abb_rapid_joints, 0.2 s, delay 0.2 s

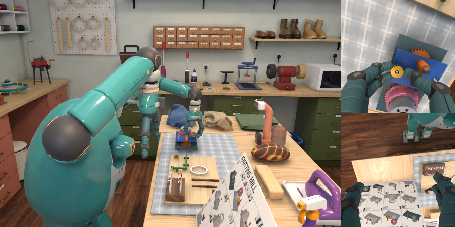R joints 119 88 -58 117 130 -112 -23, 307 -257 1218, 0 0 -100, 0 100 0, 126, tips 0 -75 146, 12 74 147, -12 74 147. L joints 83 95 -75 100 -79 80 -138, 435 443 959, 1 0 -100, -95 -32 0, 20, tips 0 19 145, 12 -18 146, -12 -18 146. Torso joints 467. Base. Camera 435 -989 1540, -9 95 -30, 100 9 1
T_ROB_R: MoveAbsJ [118.8,88.2,-58.5,117.1,130.2,-112.2,-23.2], vmax, fine, tool0;
T_ROB_R: g_MoveTo 126.1;
T_ROB_R: Set_thumb [0.0,-74.9,145.6];
T_ROB_R: Set_index [11.5,73.7,146.7];
T_ROB_R: Set_middle [-11.5,73.7,146.7];
T_ROB_L: MoveAbsJ [82.6,95.3,-74.9,100.4,-79.1,79.7,-137.8], vmax, fine, tool0;
T_ROB_L: g_MoveTo 19.9;
T_ROB_L: Set_thumb [0.0,18.9,144.8];
T_ROB_L: Set_index [11.5,-18.5,146.0];
T_ROB_L: Set_middle [-11.5,-17.7,146.4];
Set_torso [467.1];
Set_base [0.0,0.0,0.0];

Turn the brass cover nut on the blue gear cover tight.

T_ROB_R: MoveAbsJ [118.6,88.2,-58.6,117.2,130.1,-112.1,-23.2], vmax, fine, tool0;
T_ROB_L: MoveAbsJ [85.4,95.5,-77.5,100.2,-78.1,79.6,-88.6], vmax, fine, tool0;
T_ROB_L: g_MoveTo 22.0;
T_ROB_L: Set_thumb [0.0,19.2,144.5];
T_ROB_L: Set_index [11.5,-19.2,145.8];
T_ROB_L: Set_middle [-11.5,-17.8,146.1];
Set_base [-0.1,0.0,0.0];
